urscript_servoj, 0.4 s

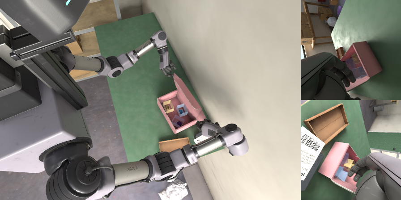R joints 36 8 69 56 -105 -161, 598 -191 197, 55 53 -65, -82 50 -28, 64, tips 15 7 124, 24 87 126, 5 85 125, -11 40 66, -27 38 60. L joints 35 10 71 57 -105 -159, 598 202 201, 57 -51 -64, 80 53 29, 31, tips 15 -24 125, 23 -70 125, 5 -70 125, -11 -40 66, -27 -38 59. Torso joints 634. Base. Camera 220 -311 1057, 17 41 -90, 90 -44 -3
servoj([0.6255, 0.1476, 1.2004, 0.9706, -1.8413, -2.8103]) # right
rq_move(86) # right
set_thumb([0.015, 0.007, 0.124]) # right
set_index([0.024, 0.087, 0.126]) # right
set_middle([0.005, 0.085, 0.125]) # right
set_ring([-0.011, 0.040, 0.066]) # right
set_little([-0.027, 0.038, 0.060]) # right
servoj([0.6051, 0.1758, 1.2437, 0.9998, -1.8277, -2.7812]) # left
rq_move(173) # left
set_thumb([0.015, -0.024, 0.125]) # left
set_index([0.023, -0.070, 0.125]) # left
set_middle([0.005, -0.070, 0.125]) # left
set_ring([-0.011, -0.040, 0.066]) # left
set_little([-0.027, -0.038, 0.059]) # left
set_torso([0.634])
set_base([0.000, 0.000, 0.0000])

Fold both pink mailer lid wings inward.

servoj([0.6092, 0.0996, 1.1885, 0.9247, -1.7943, -2.7983]) # right
rq_move(160) # right
set_thumb([0.015, 0.023, 0.125]) # right
set_index([0.023, 0.072, 0.126]) # right
set_middle([0.005, 0.072, 0.125]) # right
set_ring([-0.011, 0.040, 0.067]) # right
set_little([-0.027, 0.038, 0.059]) # right
servoj([0.5745, 0.1318, 1.2460, 0.9470, -1.7837, -2.7933]) # left
set_thumb([0.016, -0.025, 0.124]) # left
set_index([0.023, -0.071, 0.126]) # left
set_ring([-0.011, -0.040, 0.065]) # left
